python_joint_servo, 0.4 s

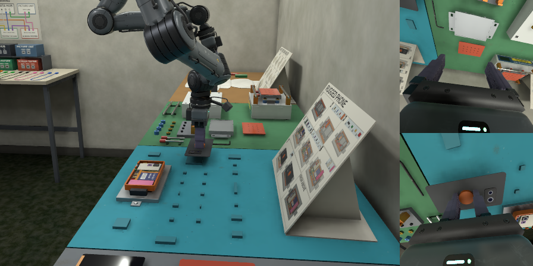R joints 24 19 -81 86 -59 -57 -44, 229 -32 52, -1 0 -100, -3 -100 0, 33. L joints -41 -3 3 139 -8 -79 3, 276 248 256, 34 0 -94, 0 100 0, 94. Torso joints 743. Base. Camera 311 -1169 458, -7 95 -31, 100 8 1
right.servo_j([0.424, 0.329, -1.407, 1.508, -1.031, -1.000, -0.763])
right.gripper.move(0.033)
left.servo_j([-0.707, -0.053, 0.059, 2.433, -0.135, -1.371, 0.055])
left.gripper.move(0.094)
torso.move(0.743)
base.move(0.000, 0.000, 0.000)

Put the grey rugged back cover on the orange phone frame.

right.servo_j([0.365, 0.372, -1.333, 1.582, -1.071, -1.051, -0.601])
right.gripper.move(0.001)
left.servo_j([-0.707, -0.056, 0.060, 2.432, -0.136, -1.372, 0.053])
